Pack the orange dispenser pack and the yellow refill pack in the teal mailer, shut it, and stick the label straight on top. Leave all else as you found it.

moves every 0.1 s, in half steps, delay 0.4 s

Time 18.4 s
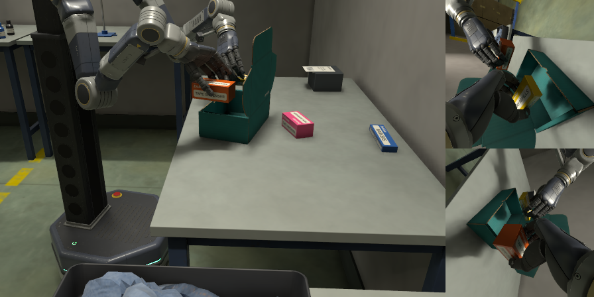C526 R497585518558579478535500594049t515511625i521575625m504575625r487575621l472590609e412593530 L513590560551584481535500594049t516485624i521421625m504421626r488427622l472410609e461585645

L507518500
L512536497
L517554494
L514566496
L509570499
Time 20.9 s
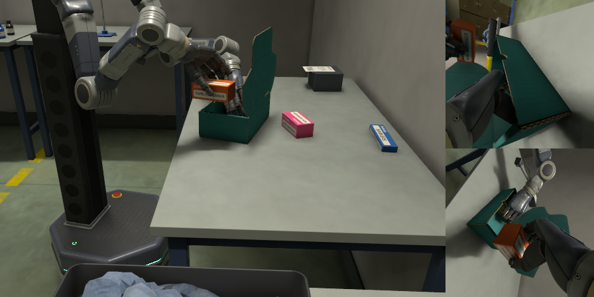C526 R497585518557579478535500594049t515512624i520576625m504575625r487575621l472590609e412593530 L518620558551584481535500594061t515491624i521415625m504415626r488415622l473411609e454590648

L497472502
R503502508 L499450503
R510510520 L499430503500498500500
R518520536t498519497m501494499 L499418510496494500500t500499500l499498499
R528528551 L495416522488488503500
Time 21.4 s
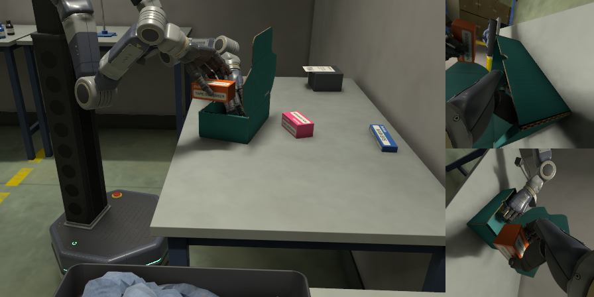C526 R497585518557579478535500594049t515512624i520576625m504575625r487575621l472590609e412593530 L518619558551584481535500594061t515491624i521415625m504415626r488415622l473415610e454590647

R538534563500500500500 L494422535482480505500
R545540571 L495434541478476507500
R540550562 L500442540475476506500
R524564537 L502448541475474506500
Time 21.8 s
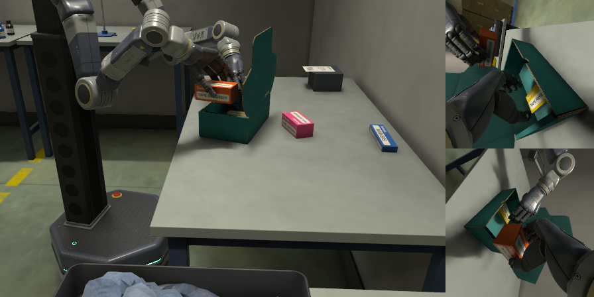C526 R500589523557579478535500593049t515512624i520576625m504576625r487575621l472590609e411594534 L518603559551584480532503595061t515491624i521415625m504415626r488415622l473416611e456589647

R510570515501498497500 L504452540477474508500
R500562504 L508456538477474508500
R497550499 L514460536477474508500
R497536499t500518498 L515464535477474508500
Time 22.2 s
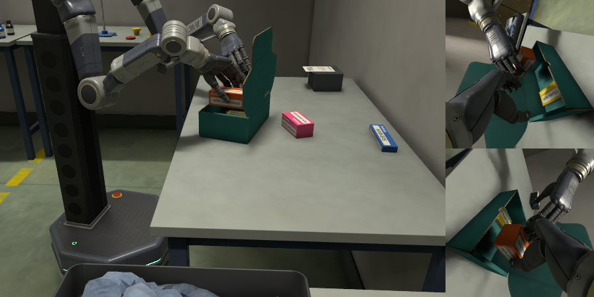C526 R509599537557579478535500594049t515512624i520576626m504576625r487576621l472590609e410596539 L517589568552582475514521597060t515491624i521415625m504415626r488415622l473417611e451592651

R498526501 L520468535475474509500
R498522501 L523472533475476509500
R498516501t500510499i500495499m500496499r500499500 L527476531477476508500
Rt500501500i500499500m500499500r500499500 L529480527478474510500
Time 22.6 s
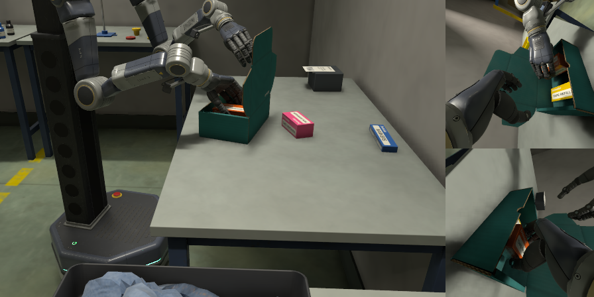C526 R510613538558579479535500594049t515512624i520576626m504576625r487576621l472590609e406598543 L520579576552580470493539592060t515491624i521415625m504415626r488415622l473417611e446595653

Rt500499500i500501500m500502500r500501500l500501500 L532484525478474510500
R498498501t499498500i500503500m500503500r500503500l500503499 L534486523478474510500
Rt499497500i500504500m500504500r500505500l500504498 L536492520479474511500
Rt499495500i500509500m500508500r500509500l500506498 L540496515479474511500
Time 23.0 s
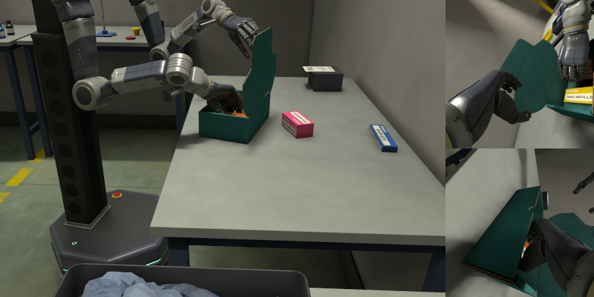C526 R510617538558579479535500594050t515511624i520576625m504576625r487576621l472590609e405598544 L526574583553578466473554580060t515491624i521415625m504415626r488415622l473417611e443596654

Rt500497500i500507500l500503499 L545498511478472510500
Rt500501500l500501500 L549502509478472510500
Rl500498501 L548508505479474511500
Rl500496502 L552512503479474511500
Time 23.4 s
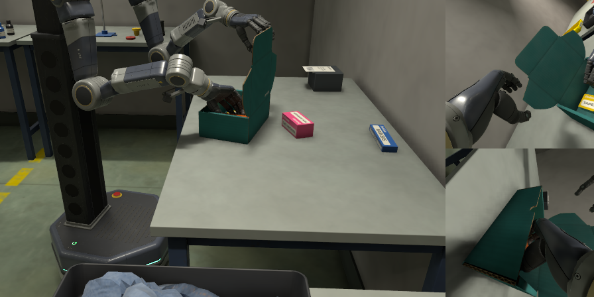C526 R510617538558579479535500594056t515508624i521579626m504579626r487579621l472592608e405598544 L534571587553576463453563563060t515491624i521415625m504415626r488415622l473417611e443596652

L556514498480472510500
L558518494481472512500
Rl500498500 L551518491483476511500
L540516491487482509500
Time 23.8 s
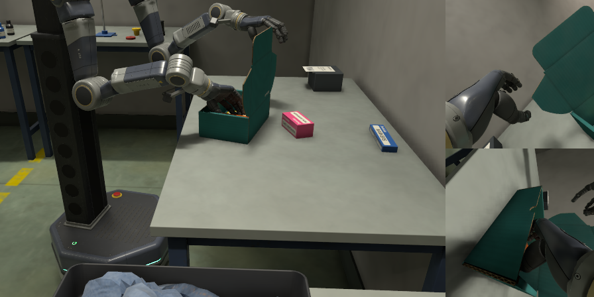C526 R510617538558579479535500594063t515508624i521585626m504585626r487586621l472593608e405598544 L545573588554575461437566540060t515491624i521415625m504415626r488415622l473417611e445595649

L525510494492488505500
L509502499496494500500
hold
hold
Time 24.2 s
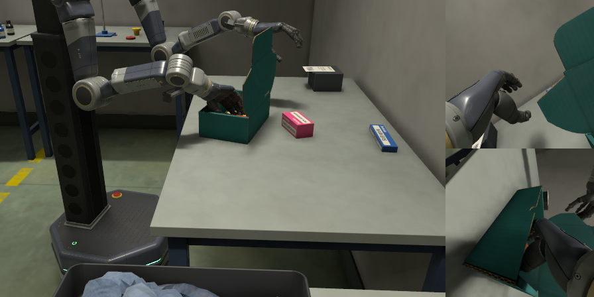C526 R510617538558579479535500594062t515508624i521585626m504585626r487586621l472589609e405598544 L558577587555574462426564518060t515491624i521415625m504415626r488415622l473417611e448591642

hold
hold
hold
R497500499
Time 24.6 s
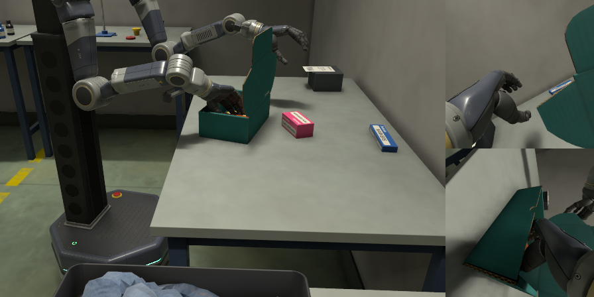C526 R510617538558579479535500594062t515508624i521585626m504585626r487586621l472588609e405598544 L560578586556574462424564513060t515491624i521415625m504415626r488415622l473417611e449591641

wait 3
R500480500
R498458501
R496438500500502500500
R493426497504506500500r500499500l500499500
R485426491512512497500t501505500i500498500m500498500
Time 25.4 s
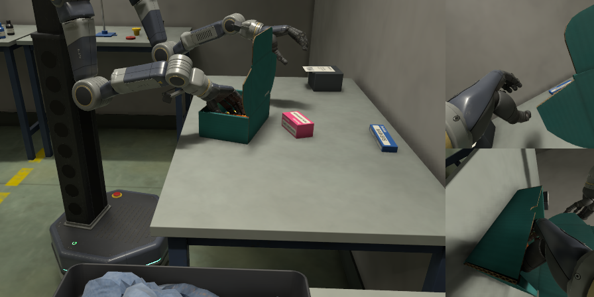C526 R510617538558579479535500594062t515508624i521585626m504585626r487586621l472588609e405598544 L560578586556574462424564513060t515491624i521415625m504415626r488415622l473417611e449591641

R473434484518520495500t501500500i501500500m499500500
R469442477520524494500t501505500i500497500m500498500
R471448473522526493500t500499500i501500500m500500499
R475454471523526492500
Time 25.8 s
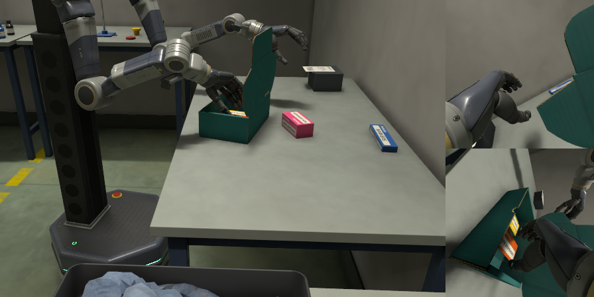C526 R509603537558579479538497593062t515508624i521585626m504585626r487585621l472588609e408597541 L560578586556574462424564513060t515491624i521415625m504415626r488415622l473417611e449591641

R478458469523526492500i500501500m500501500
R481462467522526493500
R484464463523526495500
R488466463523526492500
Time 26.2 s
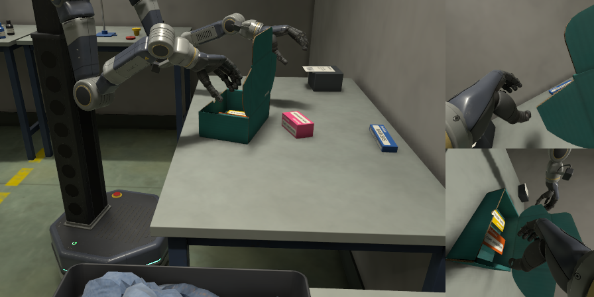C526 R503591531558579481554480582058t515511625i521584626m504584625r487585621l472587609e405598543 L560578586556574462424564513060t515491624i521415625m504415626r488415622l473417611e449591641

R491470460523526492500
R495474458522526493500
R499476458522526493500
R504480457523526492500
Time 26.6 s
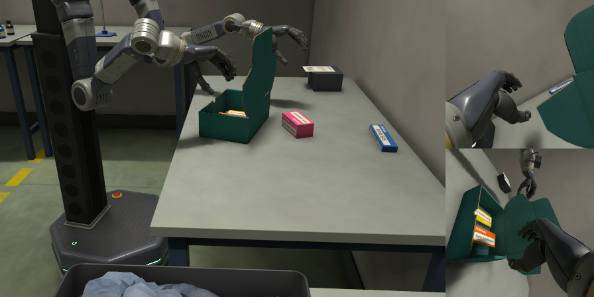C526 R499582523558580484567464565060t515510625i521584626m504585625r487585621l472587609e404598544 L560578586556574462424564513060t515491624i521415625m504415626r488415622l473417611e449591641

R506482458523526492500
R511486458522526493500
R514488458522524493500
R519492459521524492500
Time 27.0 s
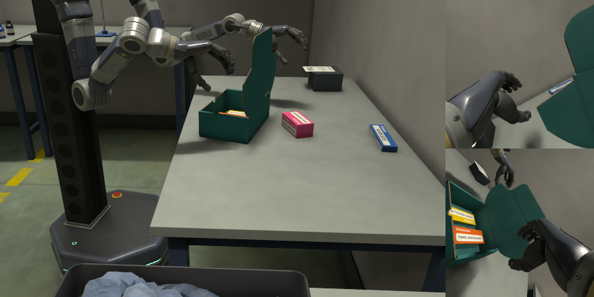C526 R499577514560579486576450542060t515510625i521584626m504585625r487585621l472587609e405598543 L560578586556574462424564513060t515491624i521415625m504415626r488415622l473417611e449591641

R524496459522526490500
R527498461523526492500
R531500463523526492500
R538504466522526493500
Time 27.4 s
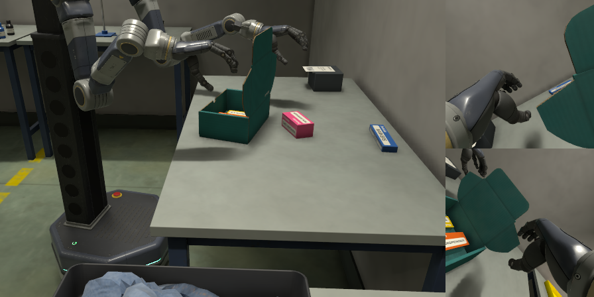C526 R502574504562578489578441517060t515510625i521584626m504585625r487585621l472587609e406598542 L560578586556574462424564513060t515491624i521415625m504415626r488415622l473417611e449591641

R543508470522526493500
R549510476522526490500
R549512481521524492500
R541510486517518494500
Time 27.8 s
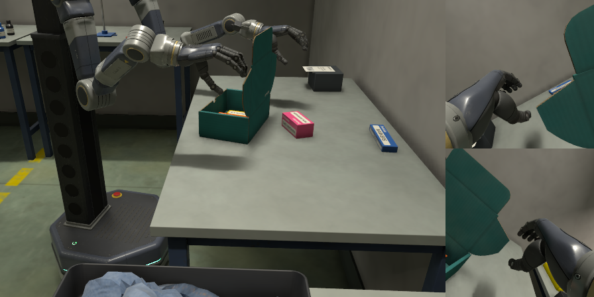C526 R509575495564576491576435490060t515510625i521584626m504585625r487585621l472587609e410597541 L560578586556574462424564513060t515491624i521415625m504415626r488415622l473417611e449591641

R530506491511514495500
R515504498506508498500
R503500501
R498498501
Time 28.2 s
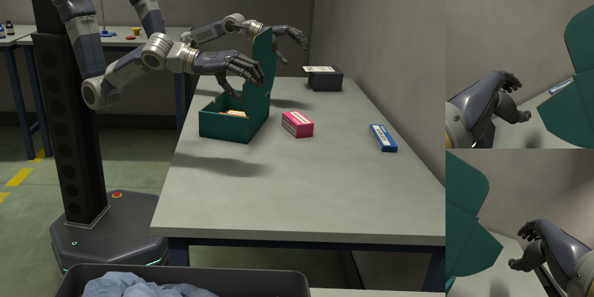C526 R520577489567574492568435466060t515510625i521584626m504585625r487585621l472587609e415595541 L560578586556574462424564513060t515491624i521415625m504415626r488415622l473417611e449591641

R498498501499500498500
hold
hold
R500498519 L490500488
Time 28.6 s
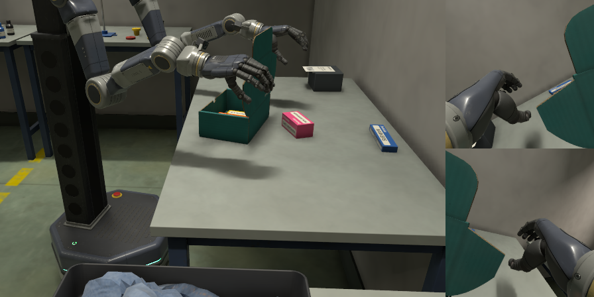C526 R523578488567574492566436460060t515510625i521584626m504585625r487585621l472587609e416595541 L560578586556574462424564513060t515491624i521415625m504415626r488415622l473417611e449591641

R501498535 L479500475
R498498537 L475500476
R493498530 L475500483
R487498520 L477500493
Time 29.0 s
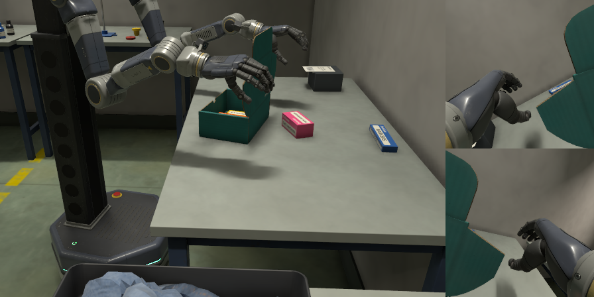C526 R523578489567573491565435460060t515510625i521584626m504585625r487585621l472587609e416595542 L560578586556574462424564513060t515491624i521415625m504415626r488415622l473417611e448591640

R483500518t501499500 L478500502
R480500517t503499500 L474500504
R480502517 L473502503t503501501
R480502520t505498500 L472502501t504501501
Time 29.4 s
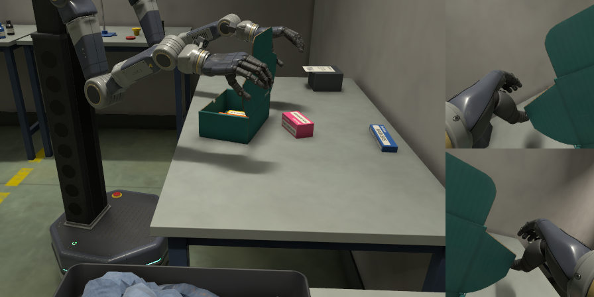C526 R523578495567573491565435460060t513510624i521584626m504585625r487585621l472587609e413597545 L555578581556574462424564513060t513490624i521415625m504415626r488415622l473417611e445592639

R479504523t506498500 L471502499t505502501
R479504527 L467504497t506502500
R480504532t507498500 L464504492t507502500
R481506538t508498501 L460504485t508502500
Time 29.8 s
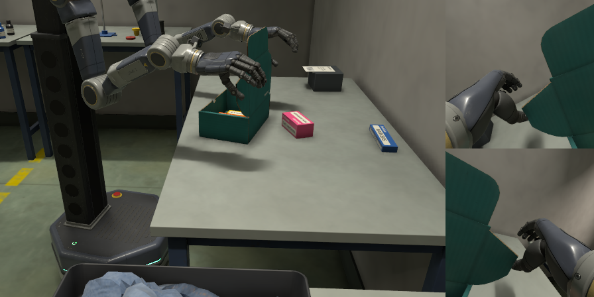C526 R519578498568573491565435460059t512510624i521584626m504585625r487585621l472587609e409598547 L550579582556574462424564513059t512490624i521415625m504415626r488415622l473417611e441594641

R483508544t508498501 L458506482t508502500
R488508548 L459506474
R496506553 L463506464
R506504553t503499500 L469506456
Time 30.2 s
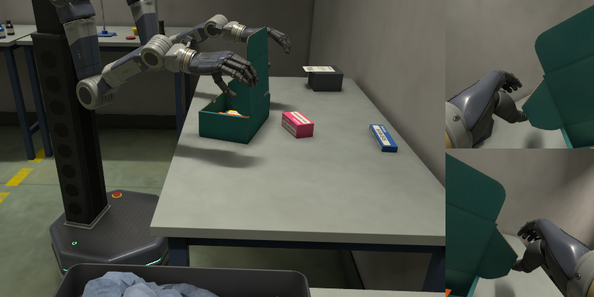C526 R514579503568573491565435460060t513510624i521584626m504585625r487585621l472587609e404599551 L543579582556574462425564513060t513490624i521415625m504415626r488415622l473417611e436596642

R513504546t501499500 L478504457
R507502515 L495502484t501501500
R497502481t499501500i500499500m500498500r500499500l500498500 L512500519t499500500r500502500
R492500458501498502500t497505500i500497500 L523498540500500500500t497495500i500502500m500502500l499497498
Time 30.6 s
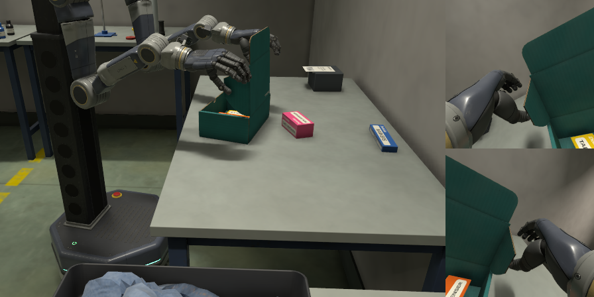C526 R511580513567573491565435460061t518509625i521584626m504585625r487585621l472587609e399600555 L535580575556574462424564513061t518491624i521415625m504415626r488415622l473417611e433597642

R493498452503496501500t498514499i500493500m500496500 L527496542499504503500t498489499i500505500m500503499l499497498
R498492463507486503500t499522497i500489499m500494499 L523492528498514508500t499483499i500508500m500505499l500497498
R503486482509476506500t499497500i500502500m500501500 L516488514498524511500t499502500i501500500m499500500l499497499
R506482491510472508500i500505500m500502500 L512484504496528512500i500497500
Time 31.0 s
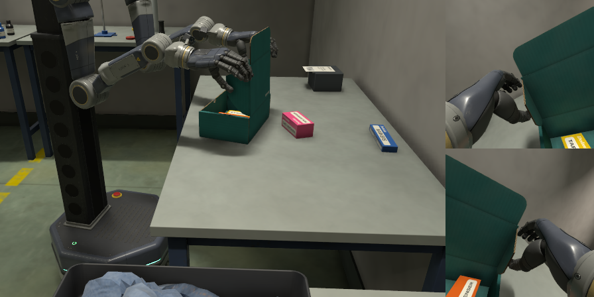C526 R512580513567574492566436460060t518509625i521584626m504584625r487584621l472586609e400600554 L535580575556574462424564513061t518491624i521415625m504415626r488415622l473417611e434597642

R507484496511472510500 L509486499495528515500
R506486498513470509500 L506486498495530515500t500505500m500499500
R506490498513470509500 L505488497497530514500
R506492498513472509500 L505490497497530514500
